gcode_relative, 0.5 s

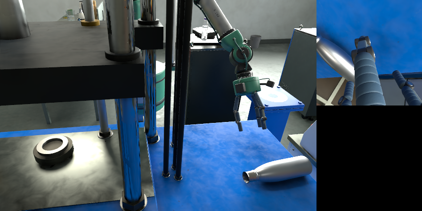R 717 421 101, 55 10 -83, -82 -15 -56, 93. Camera 1440 -71 644, -86 12 -49, 13 99 0

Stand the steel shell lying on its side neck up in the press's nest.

G91 G1 X19.8 Y8.0 Z8.0 A-0.3 B0.6 C-0.7 S93.4
